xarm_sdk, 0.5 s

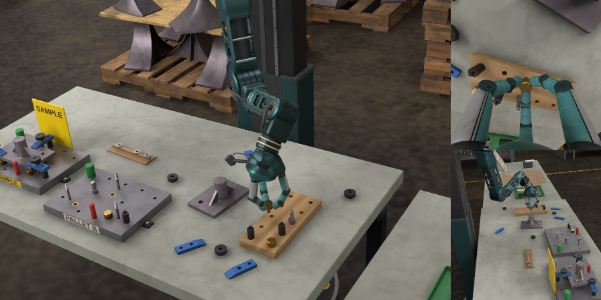R 352 259 64, 0 1 -100, -97 23 0, 18, tips 0 -17 152, 15 8 151, -16 9 152. Base. Camera 1520 1020 1080, -68 -51 -52, -56 82 -8
arm.set_servo_cartesian([352.2, 259.3, 64.3, 179.9, 0.4, -103.0])
arm.set_gripper_position(105)
arm.move_thumb(0.0, -16.7, 151.7)
arm.move_index(14.6, 8.4, 151.4)
arm.move_middle(-16.1, 9.3, 152.3)
base.move(0.0, 0.0, 0.0)

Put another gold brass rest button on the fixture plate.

arm.set_servo_cartesian([393.8, 162.5, 87.4, 179.6, 0.2, -113.1])
arm.set_gripper_position(20)
arm.move_thumb(0.0, -7.7, 147.7)
arm.move_index(4.6, 3.4, 146.4)
arm.move_middle(-3.1, 1.3, 145.3)
